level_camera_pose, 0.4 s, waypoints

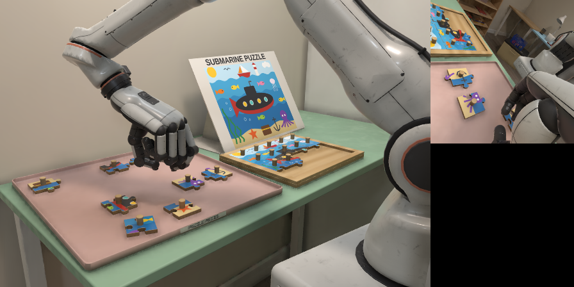R -112 313 800, 2 100 1, 97 -2 -25, 10, tips 25 44 155, 25 90 157, 9 62 105, -14 57 94, -30 55 84. Base. Camera 374, 0 30 95, 100 1 0
R472578450502600501597498475010t500500500i500500500m500500500r500500500l500500500 B500500500

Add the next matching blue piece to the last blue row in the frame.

R452581438500600499594500467010
